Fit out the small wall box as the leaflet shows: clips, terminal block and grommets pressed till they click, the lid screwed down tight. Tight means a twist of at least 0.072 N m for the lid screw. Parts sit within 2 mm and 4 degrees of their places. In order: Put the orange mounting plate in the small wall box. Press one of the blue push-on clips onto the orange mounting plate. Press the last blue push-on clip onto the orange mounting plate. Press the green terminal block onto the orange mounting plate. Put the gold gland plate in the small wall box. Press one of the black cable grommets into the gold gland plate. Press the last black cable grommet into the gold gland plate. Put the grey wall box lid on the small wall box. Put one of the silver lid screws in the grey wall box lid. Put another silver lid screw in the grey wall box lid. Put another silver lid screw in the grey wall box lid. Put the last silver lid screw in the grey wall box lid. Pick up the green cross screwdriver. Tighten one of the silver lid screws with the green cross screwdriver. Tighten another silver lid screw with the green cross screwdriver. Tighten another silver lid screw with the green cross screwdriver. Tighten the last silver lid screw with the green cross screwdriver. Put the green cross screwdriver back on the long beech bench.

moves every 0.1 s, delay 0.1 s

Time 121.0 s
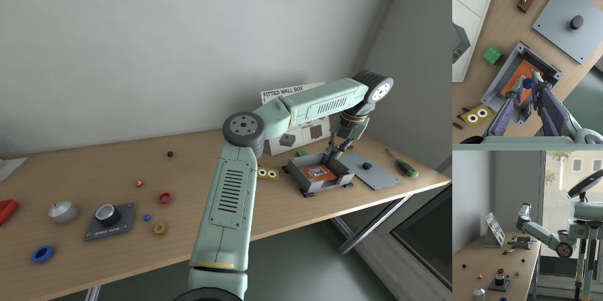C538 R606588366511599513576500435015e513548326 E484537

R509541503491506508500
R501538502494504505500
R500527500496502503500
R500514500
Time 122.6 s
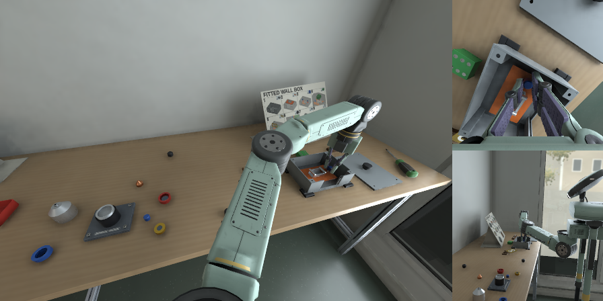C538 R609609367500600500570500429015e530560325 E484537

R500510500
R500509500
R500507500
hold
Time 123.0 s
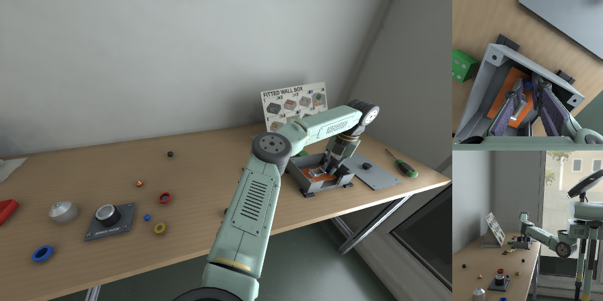C537 R610611367500600500570500429015e530561326 E484537

R499504500
R499502500
R499501500
R500501500500500500500
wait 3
R499501500500500500515
hold
hold
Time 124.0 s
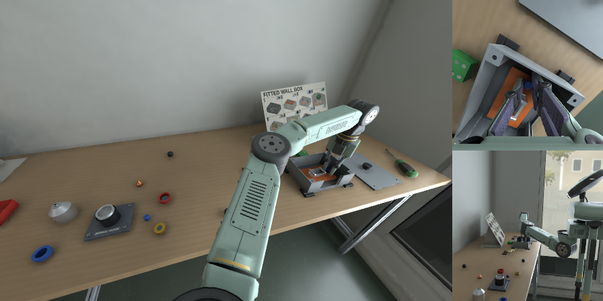C537 R609611367500600500570500429016e529561326 E484537

hold
hold
hold
R501491500
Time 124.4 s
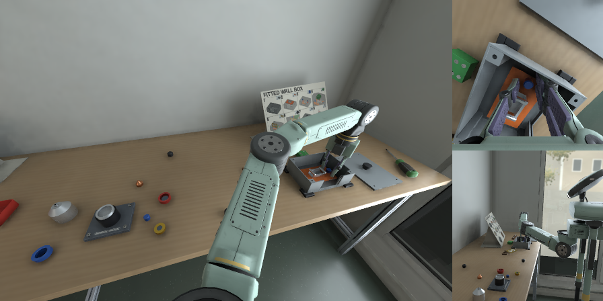C538 R609612367500600500570500429031e529561326 E484537

R500476500
R500461500
R499452500
R493451497501500500500
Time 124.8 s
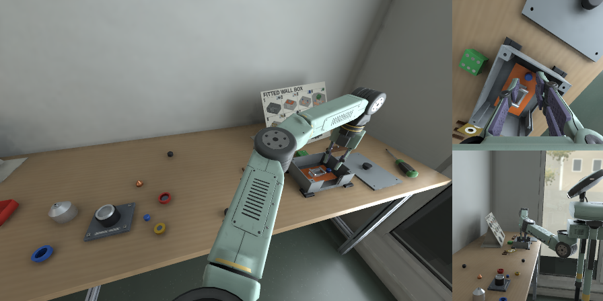C538 R609600367500600500570500429031e531557324 E484537

R481454494504500498500
R469467492507500496500
R460484490508500496500
R453495488509500495500
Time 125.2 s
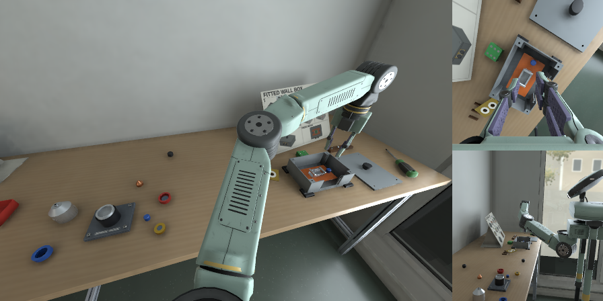C537 R600583364504600508570503429031e521547324 E484537

R451502486509500494500
R448505485509500495500e426505500
R447505485509500495500e431511496
R450505486508500496500e437509490
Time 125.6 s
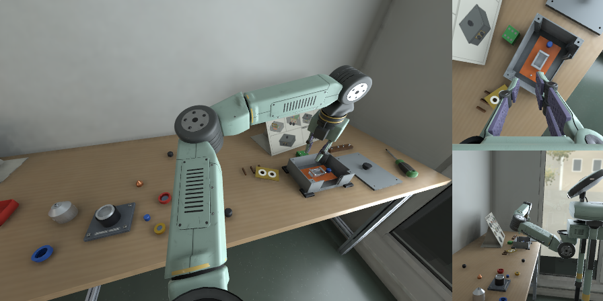C537 R578583358512597523570508429031e489544326 E484537

R448506485507500497500e439506484
R448506485505500499500e444507481
R448505486504499500500e449508479
R449505486503499501500
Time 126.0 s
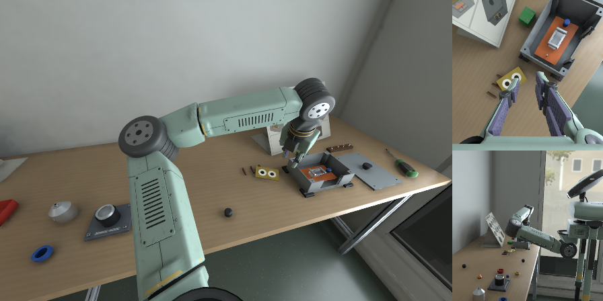C538 R556585352516593534571513431031e462547319 E484537

R449506485502499503500
R448506485501499504500
R448506485500499505500
R447506485500499506500e463502464
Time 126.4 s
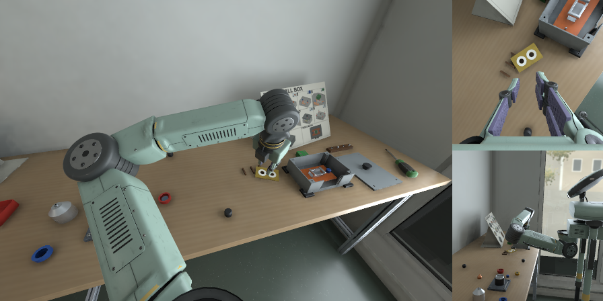C538 R534588345512592537571518432031e442551308 E484537

R449505485500499506500e466502462
R448505485499499505500
R448505485498499505500
R447506485498499505500
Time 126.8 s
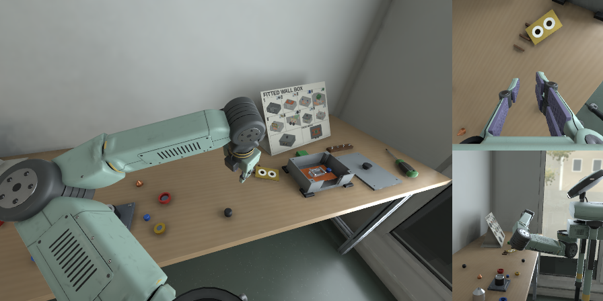C538 R511589339504593538571524433031e427553291 E484537

R448505485497499504500
R448505485496499503500
R448505485495499503500e479514452
R449506484494500502500e485506449
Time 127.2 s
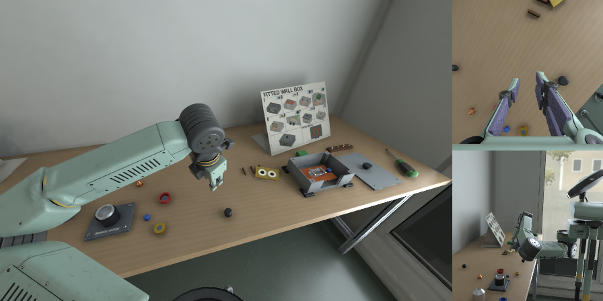C538 R489591332499594534570525433031e415560272 E484537

R448506484492500501500e489499446
R447505484492500501500e493502451
R448505484491500500500e498495454
R448506484490499500500e500494459
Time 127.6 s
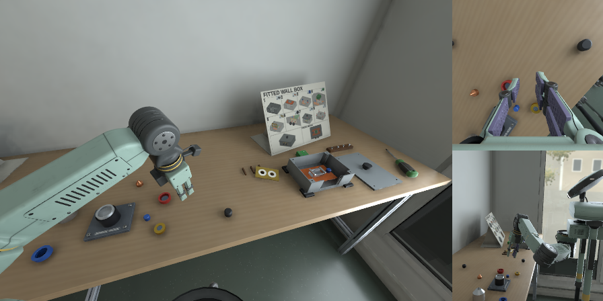C538 R466594325498597524569518430031e410562250 E484537

R449506484490499500500e504487465
R451509485490500500500e504489470
R457516487490500499500e506485478
R467522490490500500500e504488488
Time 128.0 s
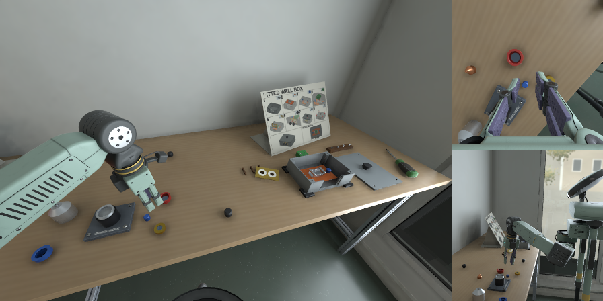C537 R445598318500600509570507429031e410559233 E484537

R483524494493500500500e501497498
R496520498496500500500
R500510500499500501500
hold
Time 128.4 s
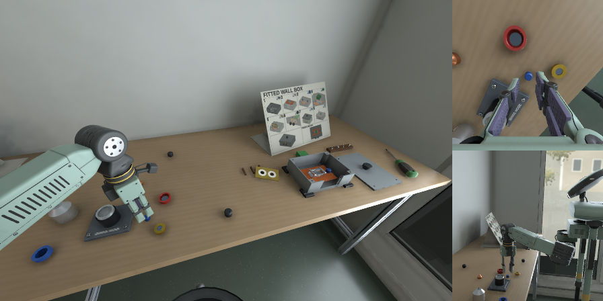C538 R439607316501600500570499429031e411558231 E484537

hold
hold
hold
R502509501500499500503
R504517501
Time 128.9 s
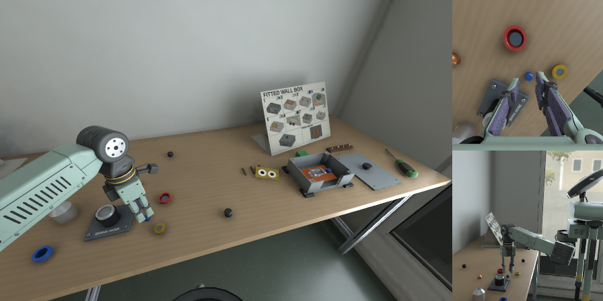C538 R439607316500600500570500429031e411558231 E484537

R503519501
R501516500
R500509500
hold
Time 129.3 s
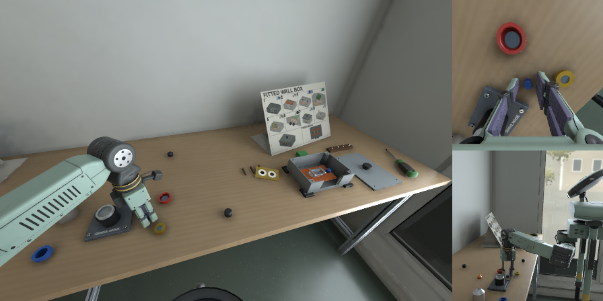C538 R440615317500600500571500429034e410561231 E484537

hold
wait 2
R500500500500500500466
hold
hold
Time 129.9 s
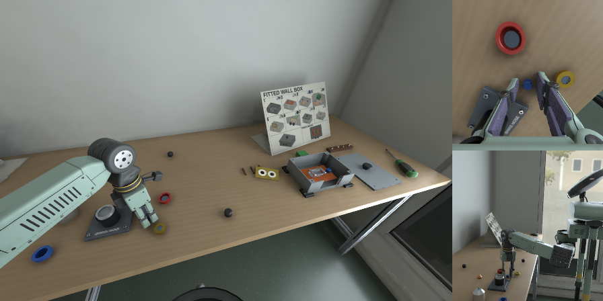C538 R440615316500600500571500429032e410561231 E484537

hold
hold
hold
hold
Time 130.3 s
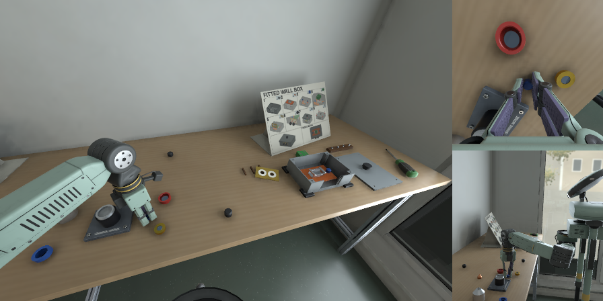C538 R440615316500600500571500429016e410561231 E484537

hold
R502492500502500500500
R504477502505500500500
R516471505508500501500
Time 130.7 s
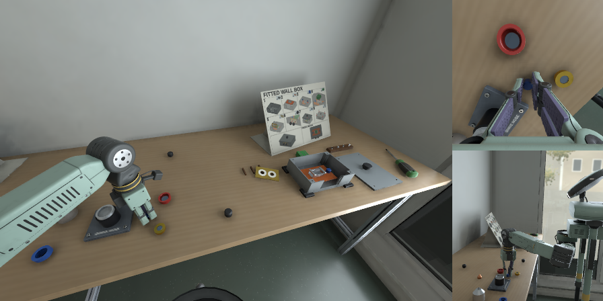C538 R440612317500600502571502429016e410561231 E484537

R534478511510500502500
R547486516512500502500
R551491517512500502500
R553493517511500501500
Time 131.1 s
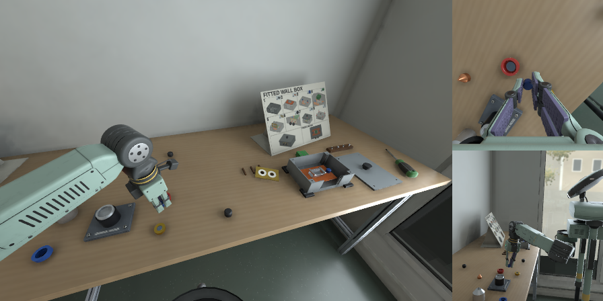C538 R455603322496598518570515431016e411556233 E484537

R554494517510501500500
R554495517509501499500
R552495516507500498500
R553494516506501497500e509495550
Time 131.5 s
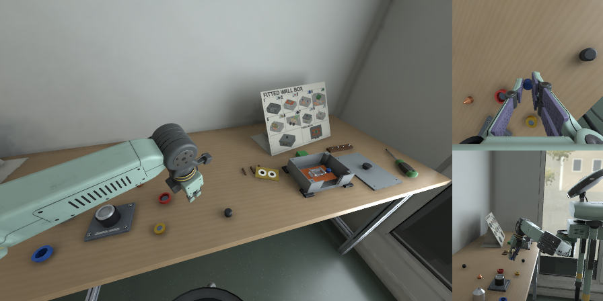C538 R478601329496595531570525433016e413549247 E484537

R554494517505501497500e511502557
R553495517503501496500e517496555
R553494517502501495500e520500555
R553494516501501494500e522507555
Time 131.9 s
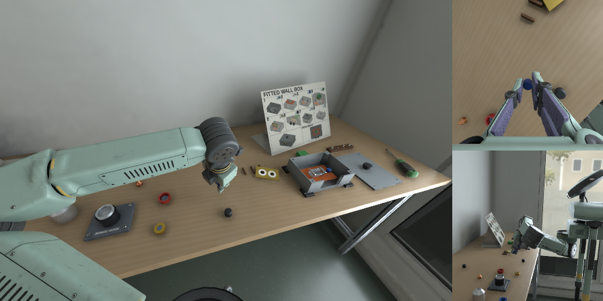C538 R501598336500593536570526434016e419545270 E484537

R552495516501501494500e525503549
R552495516500501495500e530497545
R554494515499501495500e534507549
R553495515498501496500e538508547
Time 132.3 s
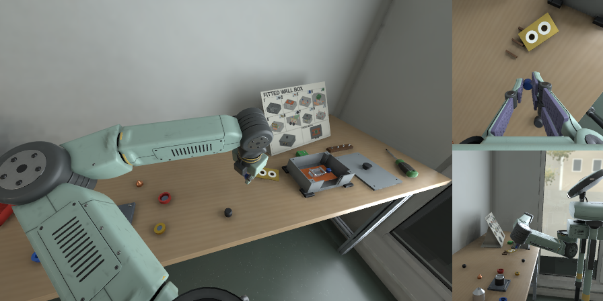C537 R524596343508593536571520433016e431546293 E484537

R551495516497501497500
R553494516496501498500
R552494515495501500500e550495532
R553494515493500501500e556509536
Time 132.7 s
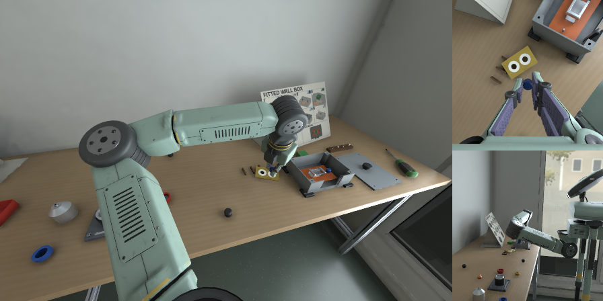C537 R547593350511595530571514431016e449546311 E484537

R551495515492500502500e559511532
R551497515491500503500e562504524
R553498515490500504500
R546509513489500504500
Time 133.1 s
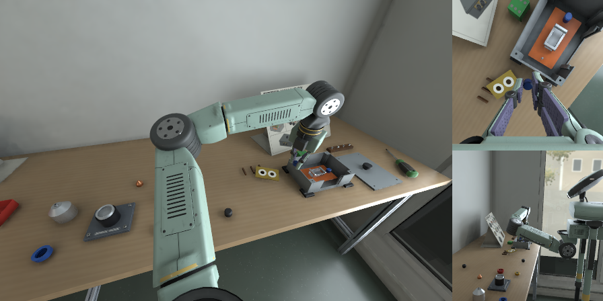C538 R569591356507598517571507430016e475548324 E484537

R534524510489500504500e548510509
R520532506491500504500e532512506
R508528503494500502500
R501520501
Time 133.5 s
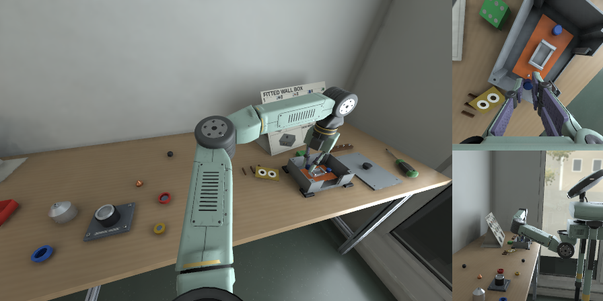C538 R582601360500600502571501429016e497552329 E484537

R499511501499500500500
R499504500
hold
R499501500
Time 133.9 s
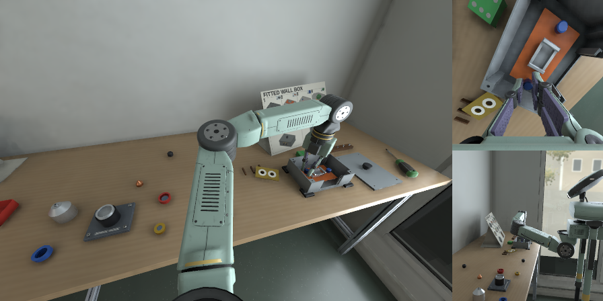C538 R582605360500600500571500429016e498555330 E484537

hold
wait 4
R501506500
R501511500500501500500
R500513500
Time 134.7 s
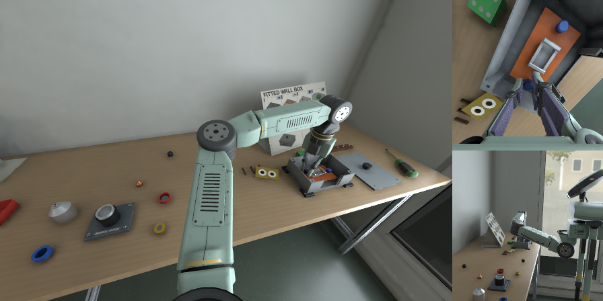C537 R582606360500600500571500429016e497555330 E484537

R500515500
R501518501
R501511500
R501508500
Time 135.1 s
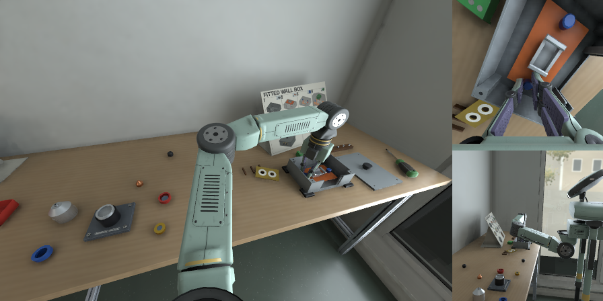C538 R582611360500600500570500428016e497558330 E484537

hold
R501504500
R501502500
hold
R501501500
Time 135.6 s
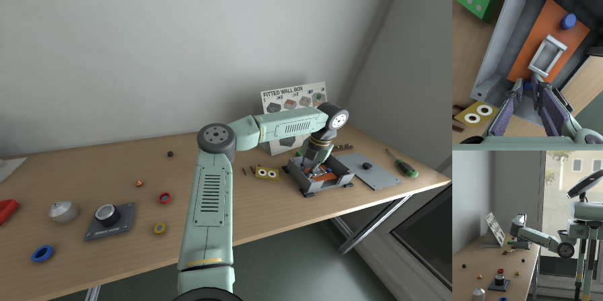C537 R582611360500600500570500429016e497558330 E484537

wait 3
R501501500500500500536
hold
hold
R501501500
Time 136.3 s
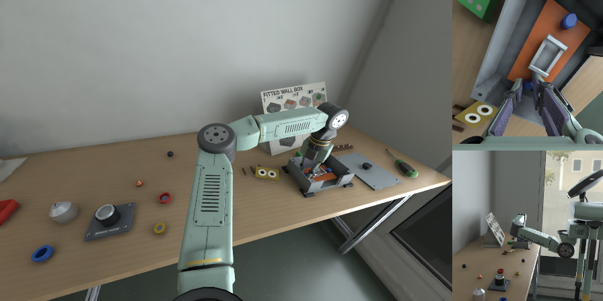C537 R582611360500600500570500429021e497558330 E484537

hold
hold
hold
hold
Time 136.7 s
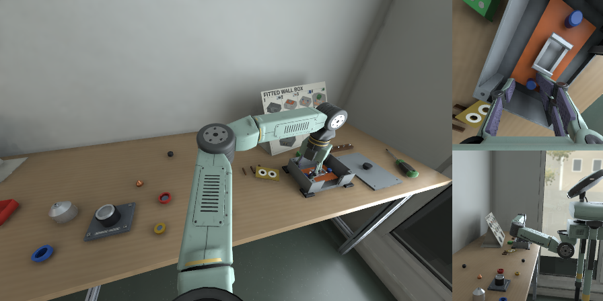C538 R581612360499600500570500429049e497558330 E484537

R504492499501499498500
R504480499503496497500
R507471501506493495500
R511468503509490493500
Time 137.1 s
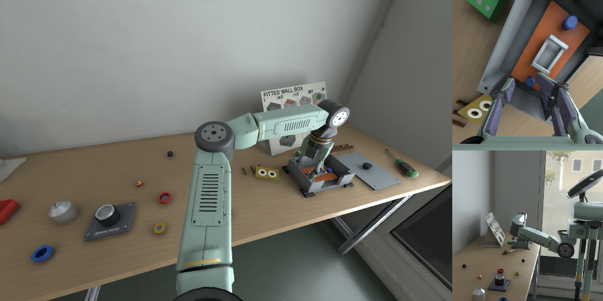C538 R582607360501600503573501431049e496556330 E484537

R513476508510487492500
R520484512510486491500
R525488516509486491500
R527490520508486491500
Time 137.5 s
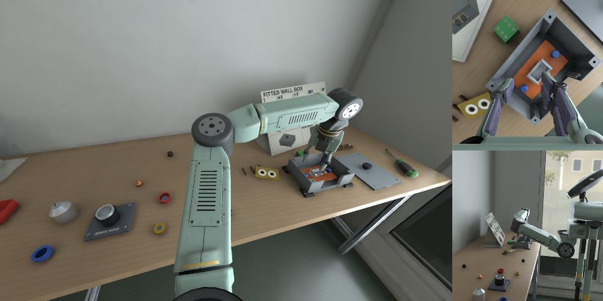C538 R589598364511598518584500446052e496550328 E484537

R524489527506485492500
R518488534504483494500
R510487539503482496500
R501488539502482499500
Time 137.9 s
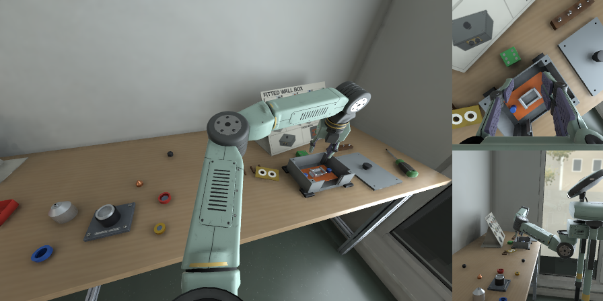C538 R598593376515595528595495468052e504548328 E484537

R493492537502482501500
R489499533502482502500
R489511525503482503500
R493525514503482503500
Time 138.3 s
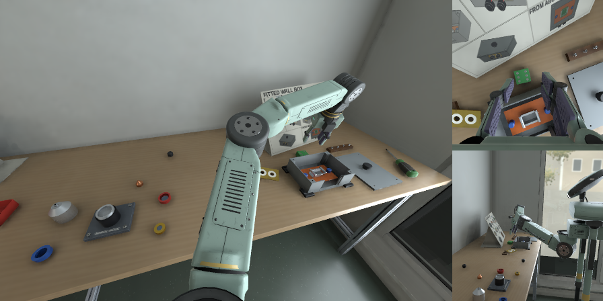C538 R595591392505594533600497495052e514548326 E484537

R497530505503486503500
R499526501502490502500
R499516500501495501500
R499507500501498500500
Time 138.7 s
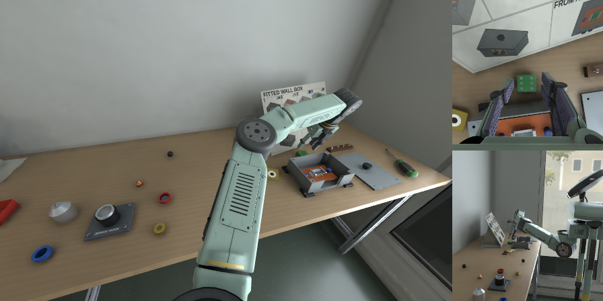C538 R594602394495593536599500513052e519552326 E484537

hold
R500500500
hold
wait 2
R499508499499500500512
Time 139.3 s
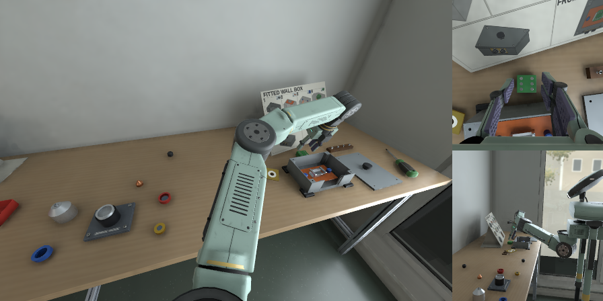C538 R594603394495593537599500514052e519553327 E484537

R499515499
R499518499
R499516499
R500514499
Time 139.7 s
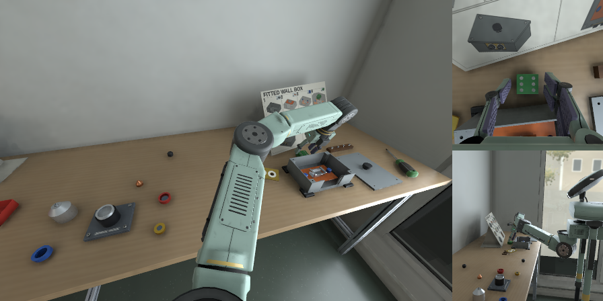C538 R594609393495593536599500514064e518555327 E484537

R500511500
R500507500
hold
hold
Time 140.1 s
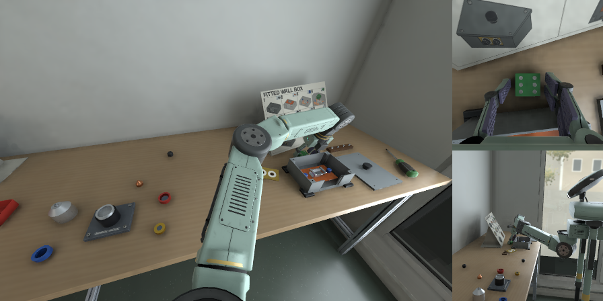C538 R593613393495593536599500514064e517557328 E484537

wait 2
R500500500500499500460
R500500500500499500460
R500500500500500500460
R500500500500500500460
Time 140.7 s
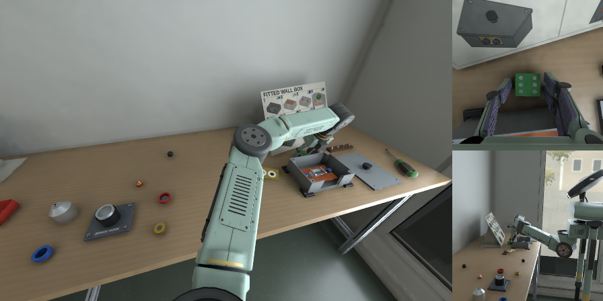C538 R593613393495593536599500515057e517557328 E484537

R500500500500500500460
R500500500500500500460
R500500500500500500490
R500500500500500500490
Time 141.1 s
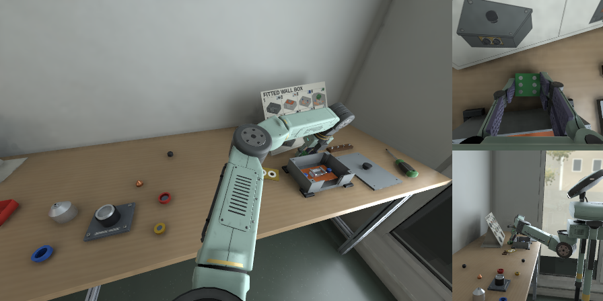C538 R593613393495593536599500515043e517557328 E484537

R500500500500500500490
hold
R500495500500503500500
R501486500500507499500
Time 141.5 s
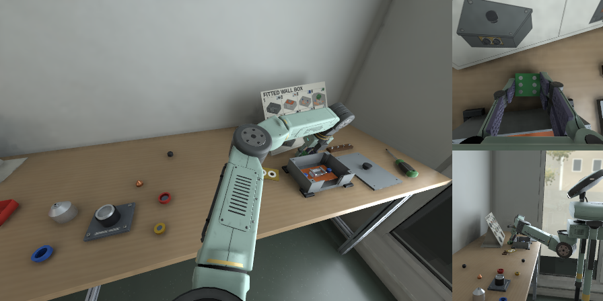C538 R593613393495593536599500514043e517557328 E484537

R501478500500512499500
R500474500500515499500
R500474500501517498500
R501473500502518498500
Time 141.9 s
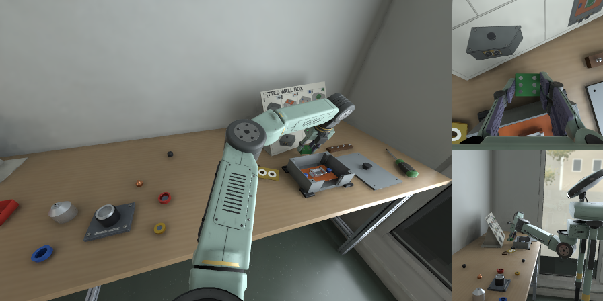C538 R594603393503593536600498495043e513554328 E484537

R501475497502518498500
R501477494502518498500
R500482489503517499500
R501487483504518499500
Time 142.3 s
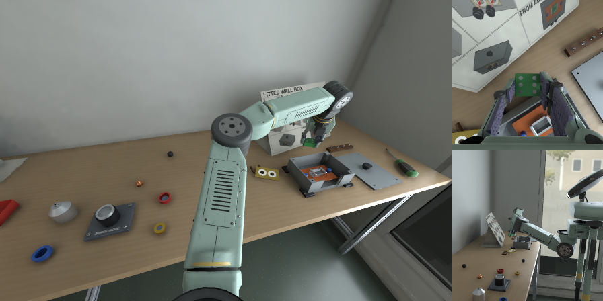C538 R594593391516592537595497469043e506550328 E484537

R501491478503518500500
R500493474503517501500
R500494473503517503500
R500495473503517505500
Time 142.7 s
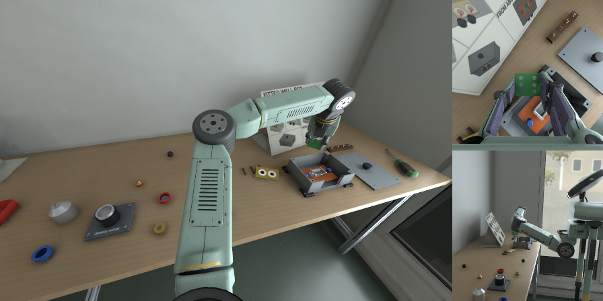C538 R594589381525589537584500445043e496547327 E484537

R501495473501517505500
R501495472500517505500
R500497474498518504500
R500501479497517503500
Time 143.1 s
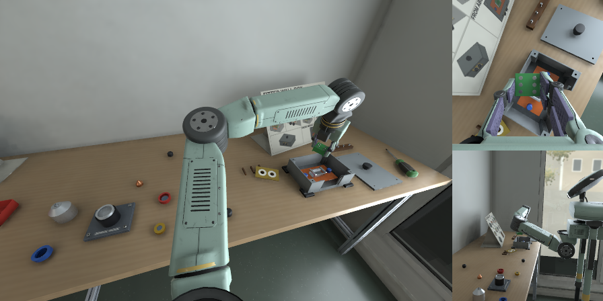C538 R595587369527591532566507425043e492545326 E484537

R501508485496517502500
R501516490496518501500
R500521495496518500500
R500523498496517500500
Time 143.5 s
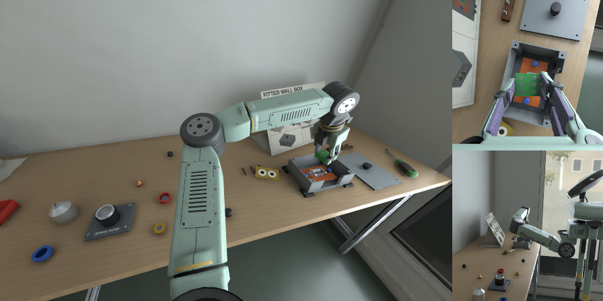C538 R595591363532593520544504410043e490550328 E484537

R500522499497514500500
R500519499498509500500
R500513500499505500500
R500507500
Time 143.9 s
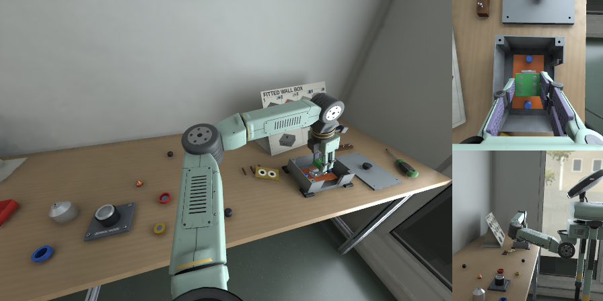C538 R595600363535593510527500404043e488558330 E484537

R500503500
R500502500
hold
hold
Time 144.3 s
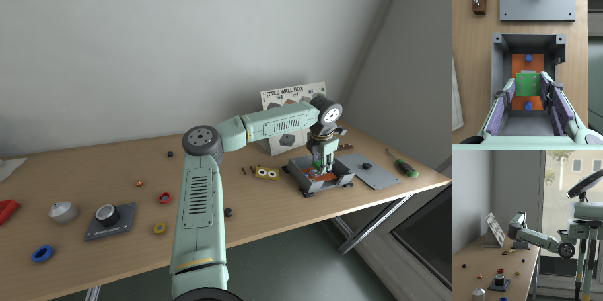C538 R595602363535593509527500404043e488559330 E484537

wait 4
R500505499501501500500
R501510499
R501512499
R500511500
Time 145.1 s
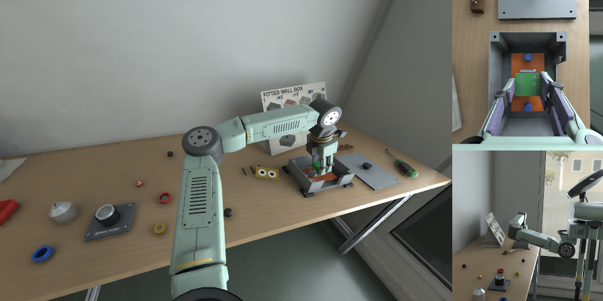C538 R595604363535593510526501403043e488560330 E484537

R500510500
R500509500
R500507500
hold
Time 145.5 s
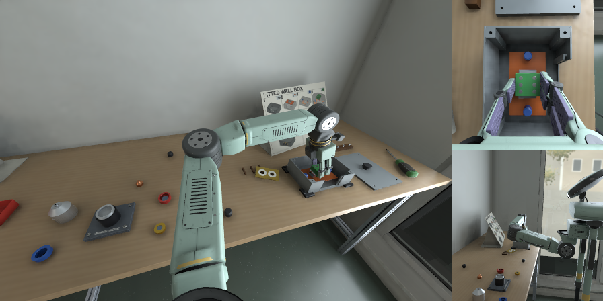C537 R595607363535593510526501403043e488562331 E484537

R500504500
R500502500
R500501500
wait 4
R500501500500500500527
